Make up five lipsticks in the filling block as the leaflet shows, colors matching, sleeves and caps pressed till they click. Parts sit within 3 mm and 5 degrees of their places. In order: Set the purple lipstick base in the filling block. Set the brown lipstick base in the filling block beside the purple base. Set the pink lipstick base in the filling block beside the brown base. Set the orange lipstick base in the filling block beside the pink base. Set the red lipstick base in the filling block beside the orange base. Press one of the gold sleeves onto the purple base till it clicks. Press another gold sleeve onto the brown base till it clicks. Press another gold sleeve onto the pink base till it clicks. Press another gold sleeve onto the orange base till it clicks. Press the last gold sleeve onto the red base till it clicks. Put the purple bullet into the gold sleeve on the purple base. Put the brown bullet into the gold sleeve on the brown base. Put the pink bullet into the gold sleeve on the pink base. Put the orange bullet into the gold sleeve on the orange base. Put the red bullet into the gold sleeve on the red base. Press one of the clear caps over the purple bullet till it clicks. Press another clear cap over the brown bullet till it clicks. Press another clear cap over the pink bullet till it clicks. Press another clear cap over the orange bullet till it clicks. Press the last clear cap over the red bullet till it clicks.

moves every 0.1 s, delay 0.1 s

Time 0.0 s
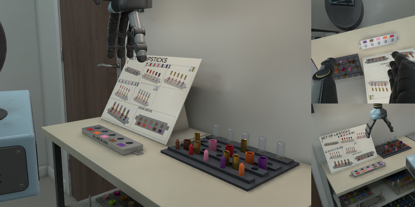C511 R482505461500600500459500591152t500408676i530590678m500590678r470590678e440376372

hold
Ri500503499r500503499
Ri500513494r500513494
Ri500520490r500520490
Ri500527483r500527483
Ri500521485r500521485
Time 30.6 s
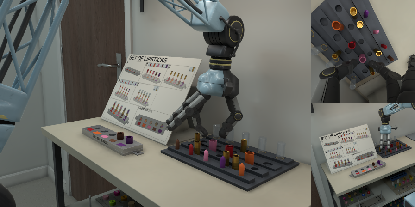C511 R542560458495600500400495496030t500472676i530625657m500526678r470624657e463448390

R499513500
R499516499500501500500
R499513499t500501500m500499500
R500509499t500504500m500496500
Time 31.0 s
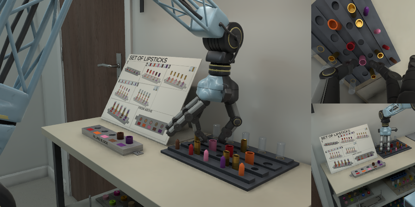C511 R541564458495600500400495496030t500472676i530625657m500526678r470624657e464449391

R500506500
R500503500t500504500m500496500
Rt500504500m500496500
Rt500504500m500496500
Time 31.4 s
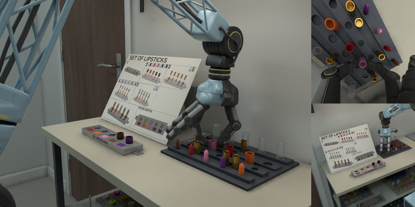C511 R541567458495600500400495497022t500476676i530625657m500521678r470624657e464449391

Rt500504500m500496500
Rt500501500i500499501m500497499
Rt500504498i500496504m500491497r500496503
Rt500508497i500493506m500486495r500493506
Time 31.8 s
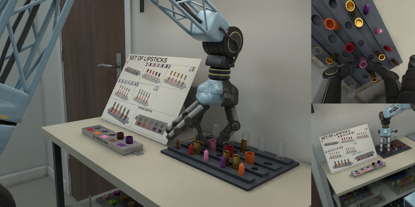C511 R541567458495600500400495497019t500478676i530625657m500520678r470624657e464449391

R500490500i500492507m500486495r500492506
R500474500t500510497i500490508m500486495r500492506
R489465502i500493505r500492506
R468471505i500494504r500492505
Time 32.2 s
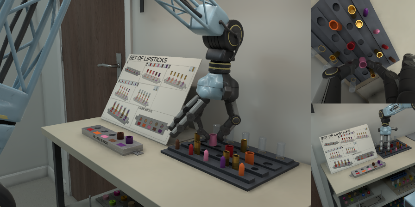C511 R541560458495600500400495497017t500478676i530614666m500518678r470615665e463448390

R448482510i500496503r500492505
R437490513i500495503r500492505
R434495516r500492505
R433497519i500498501r500492505
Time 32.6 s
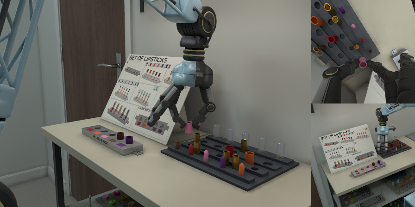C511 R521554461495600500400495497016t500479676i530607671m500518678r470605671e452443383

R433498522i500497501r500493503
R434500525i500496502
R435501528
R437503530i500495503r500498501
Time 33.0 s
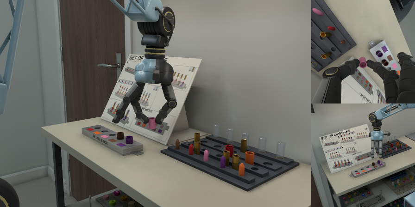C511 R494553470496600500400496497016t500479676i530603673m500518678r470597675e442440379

R441504531
R446506531
R456511527
R471516519
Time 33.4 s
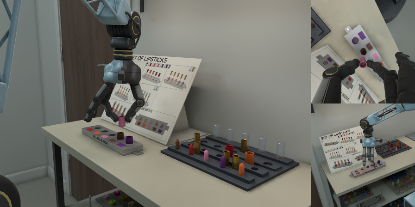C511 R470555481495600500400495497016t500479676i530598675m500518678r470595676e438440381

R485517510e498503512
R495512503
R499506500
hold
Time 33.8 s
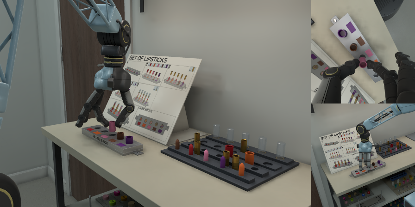C511 R464561485495600500400495497016t500479676i530598675m500518678r470595676e437442386

hold
R500500500
hold
hold
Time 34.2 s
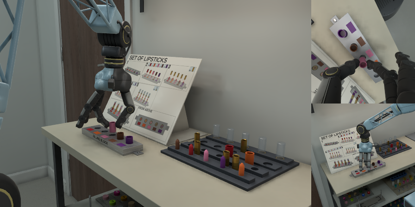C511 R464561485495600500400495497016t500479676i530598676m500518678r470595676e438442386

R500500499
R499501498
R498502498
R499503499
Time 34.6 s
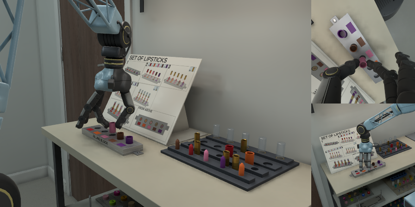C511 R464562485495600500400495497016t500479676i530598676m500518678r470595676e438442386

R500504500
R500505500
R500506500
R500506500
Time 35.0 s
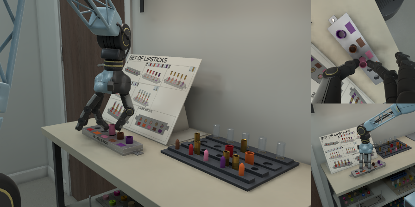C511 R464563485495600500400495497016t500479676i530598676m500518678r470595676e438442386

R500506500
R500505500
R500504500
R500503500
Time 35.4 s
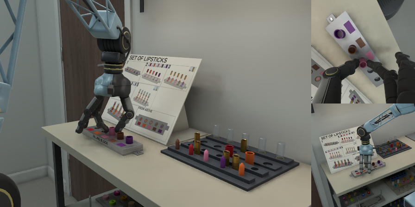C511 R464566485495600500400495497016t500479676i530598676m500518678r470595676e438442387

R500502499t500508497m500489496
Rt500503499m500496499
R500502500t500499500m500501500
R500502500
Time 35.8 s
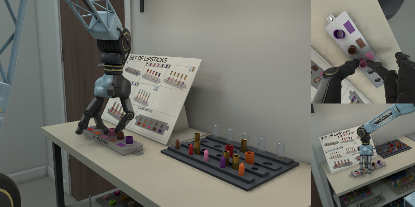C511 R464566485495600500400495497018t500479676i530598676m500519678r470595676e438442388

R500500500t500498500
Rm500500499
Rt500496500m500501499
Rt500494501i500508496m500505500r500508496
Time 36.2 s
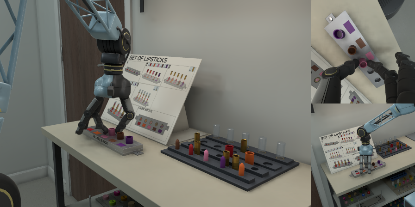C511 R464566485495600500400495497021t500477675i530598676m500521678r470595676e438442388

Rt500493500i500515491m500505500r500517491
Rt500493501i500513491r500517490
Ri500516488m500501500r500516489
R500500500t500496501r500514489
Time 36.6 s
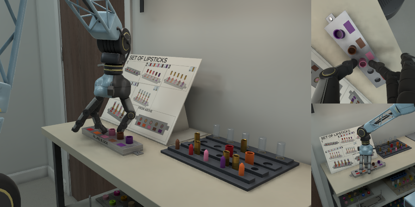C511 R464566485495600500400495497030t500472675i530610669m500525678r470609669e438442388

R500499500i500510492r500511492
Rr500507495
Rt500499500i500503497
Rt500502500
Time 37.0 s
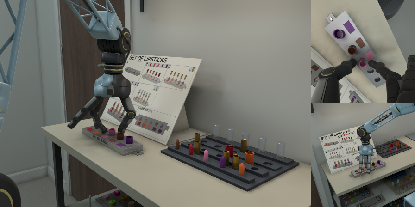C511 R464566485495600500400495497034t500469676i530623658m500526678r470624657e438442388

Rt500503499
Ri500501499r500501499
R500496500t500502500
R500485500
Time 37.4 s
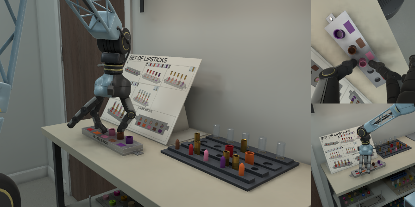C511 R464566485495600500400495497032t500471676i530624657m500526678r470623658e438442388

R507478496r500502498
R524480487
R542488477500501500500
R552493471
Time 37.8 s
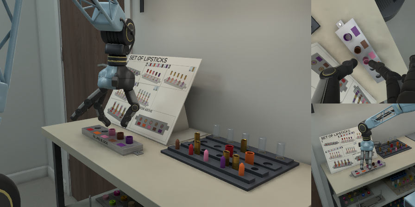C511 R467560483495600500400495497031t500472676i530624657m500526678r470623659e438441384

R556496469500501500500
R558498468
R560498468499501500500
R560499467
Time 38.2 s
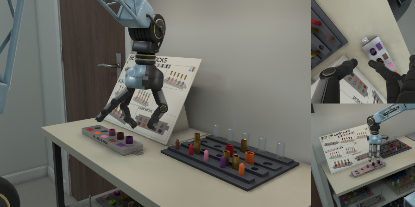C511 R492557470494600500400494498031t500472676i530624657m500525678r470623659e441440380

R560500467500502500500
R560500467
R560499467
R560501467499501499500
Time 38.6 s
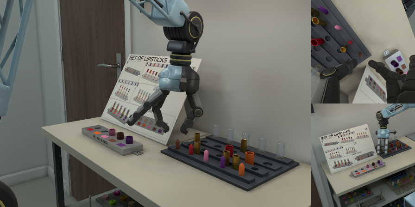C511 R517557457494600501400494500031t500472676i530624657m500525678r470623659e448441380

R560501467
R559501467e523508508
R557502468500501499500
R554502470500502499500
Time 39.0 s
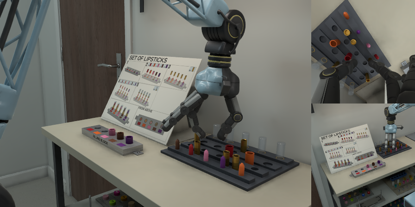C511 R541557444494600500400494500030t500472676i530624657m500525678r470623659e457444382

R548503474
R539504479
R526505486
R513505492
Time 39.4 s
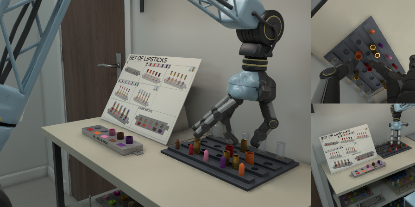C511 R559559435494600500400494502030t500472676i530624657m500525678r470623659e467448384

R504505498
hold
R500501500500501500500
hold
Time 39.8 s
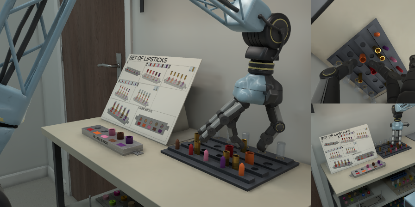C511 R561560434494600500400494502030t500472676i530624657m500525678r470623659e470449385

hold
hold
R499506500
R498511500
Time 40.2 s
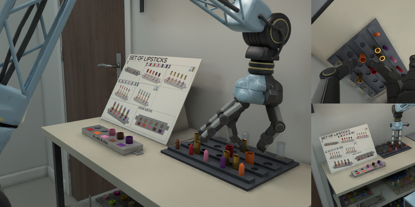C511 R561560434494600500400494503030t500472676i530624657m500525678r470623659e470449385

R499514500
R500511500t500502500m500499500r500502498
R500509499t500505500m500496500
R500506500t500505500m500496500
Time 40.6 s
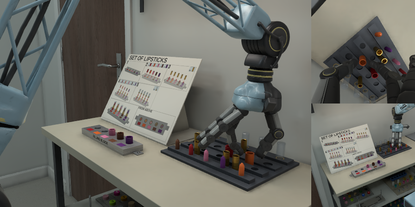C511 R561565434494600500400494503029t500473676i530624657m500525678r470622659e471450386

Rt500505500m500496500
R500501500t500505500m500496500
Rt500505500m500496500
Rt500501500m500499500
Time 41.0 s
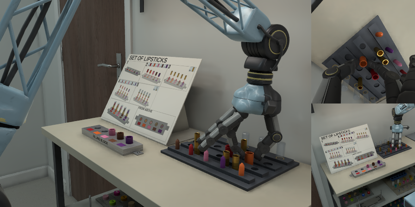C511 R561567434494600500400494503020t500478676i530624657m500521678r470622659e471450386

Rt500504498i500498502m500494497r500501499
Rt500507497i500493506m500488495r500497502
Rt500509496i500493506m500486494r500493505
R500493500i500492506r500492506
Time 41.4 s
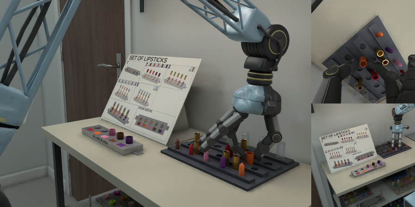C511 R561567434494600500400494503017t500479676i530621660m500520677r470618663e471450386

R500481500t500509497i500492506m500486496r500495504
R491472505i500492506r500498501
R475473515i500492505
R459479526i500492505
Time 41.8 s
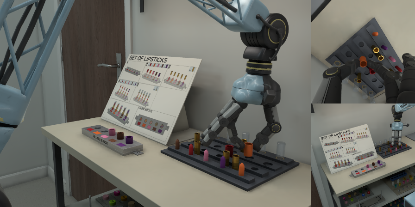C511 R559559435494600501400494503017t500479675i530611667m500519678r470607671e469449384

R450486531i500492505r500503498
R445491533i500492505r500504497
R443494534i500492504
R442496536
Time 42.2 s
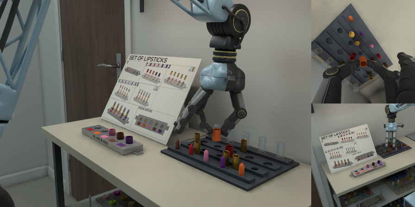C511 R539554447495600500400495503017t500479675i530601673m500519678r470603673e458444382

R442497536
R441498536i500497501
R441498535500500500500
R441500536
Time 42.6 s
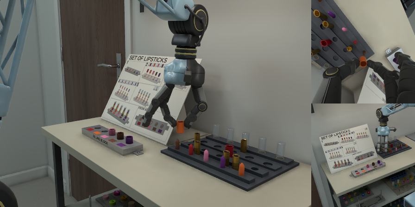C511 R515553460495600500400495503017t500479675i530596676m500519678r470602674e448442380

R442501536
R442502536
R442502535e487500509
R442504535
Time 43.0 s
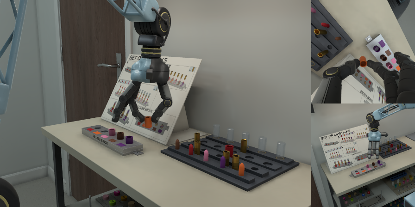C511 R491553474495600500400495503017t500479675i530595676m500519678r470602674e443441381

R442505535
R446507533
R449508531
R457511526
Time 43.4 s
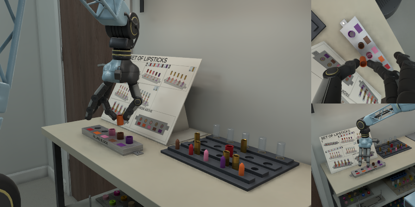C511 R468555487495600500400495503017t500479675i530595676m500519678r470602674e439441386

R467514520
R480513512
R491510505
R498505501
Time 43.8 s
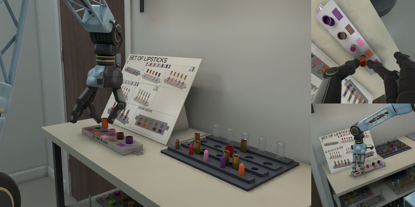C511 R456561494495600500400495503017t500479675i530595676m500519678r470602674e437443392

hold
hold
R500500499
hold
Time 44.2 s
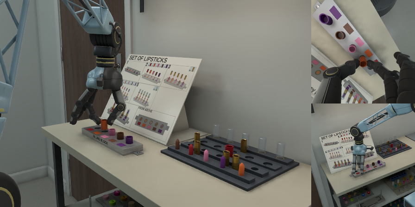C511 R456561494495600500400495503017t500479675i530595676m500519678r470602674e438443392

hold
hold
R500501501
R501502501
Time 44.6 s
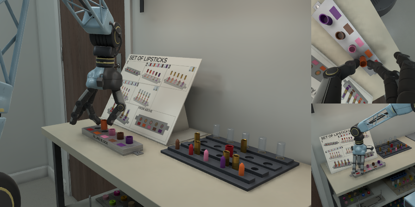C511 R456561494495600500400495503017t500479675i530595676m500519678r470602674e438443392

R501504502
R501505501
R500506500
R500506499
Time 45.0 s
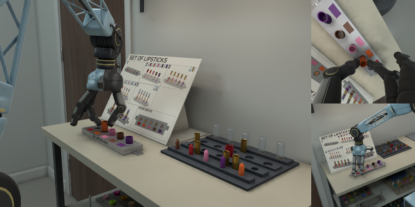C511 R456563495495600500400495503017t500479675i530595676m500519678r470602674e438444393

R500506499
R500506500
R500505500
R500503500
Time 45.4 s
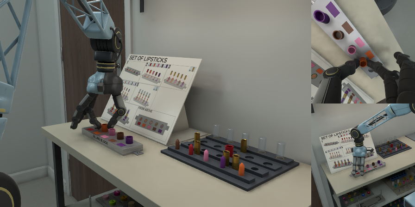C511 R456566495495600500400495503017t500479675i530595676m500519678r470602674e438444394

R500502500t500507498m500489496r500506497
R500502500t500503499m500496498r500502499
Rt500499500m500501500r500499500
R500500500
